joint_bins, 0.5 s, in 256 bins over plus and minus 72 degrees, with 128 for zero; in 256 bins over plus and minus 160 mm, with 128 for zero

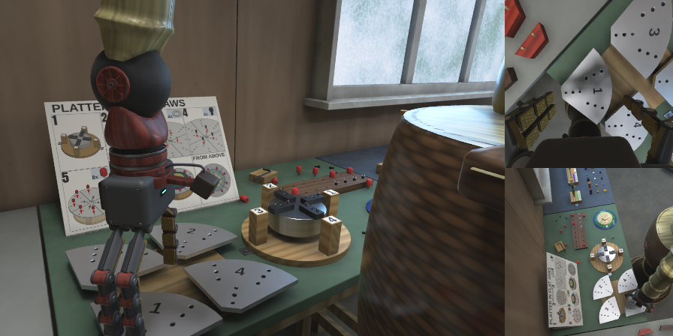R joints -53 28 43 99 -1 10 -2, 298 356 892, -1 -1 -100, 83 -56 0, 132. Torso joints 411. Camera -98 412 1202, 85 -43 -32, -44 -90 3

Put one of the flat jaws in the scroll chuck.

128 131 128 126 128 128 127 255 128
